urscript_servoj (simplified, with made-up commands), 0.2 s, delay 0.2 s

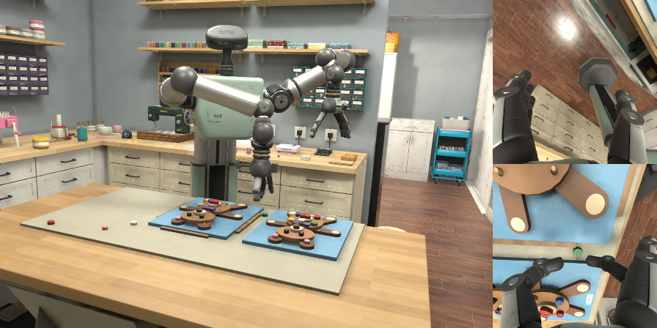R joints 102 7 -112 82 -71 14 19, 553 -4 928, 0 0 -100, -84 54 0, 31, tips 0 -25 128, 23 98 133, 0 23 131, -23 100 131. L joints 167 60 -145 130 -84 35 -125, 372 352 1133, 0 0 -100, 0 -100 0, 126, tips 0 76 145, 23 -74 147, 0 -74 147, -23 -74 147. Torso joints 742. Base. Camera 1846 -493 1324, -93 31 -19, 31 95 4
right: servoj([1.7826, 0.1136, -1.9590, 1.4383, -1.2317, 0.2514, 0.3246])
right: rq_move(192)
right: set_thumb([0.000, -0.025, 0.128])
right: set_index([0.023, 0.098, 0.133])
right: set_middle([0.000, 0.023, 0.131])
right: set_ring([-0.023, 0.100, 0.131])
left: servoj([2.9182, 1.0453, -2.5260, 2.2720, -1.4727, 0.6058, -2.1872])
left: rq_move(0)
left: set_thumb([0.000, 0.076, 0.145])
left: set_index([0.023, -0.074, 0.147])
left: set_middle([0.000, -0.074, 0.147])
left: set_ring([-0.023, -0.074, 0.147])
set_torso([0.742])
set_base([0.000, 0.000, 0.0000])

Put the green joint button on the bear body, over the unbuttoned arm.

right: servoj([1.7101, 0.0455, -1.9897, 1.3460, -1.1868, 0.2189, 0.2963])
right: rq_move(193)
right: set_thumb([0.000, -0.025, 0.129])
right: set_index([0.023, 0.102, 0.130])
right: set_ring([-0.023, 0.103, 0.129])
left: servoj([2.9182, 1.0453, -2.5248, 2.2733, -1.4718, 0.6068, -2.1853])
set_base([0.000, 0.000, 0.0004])
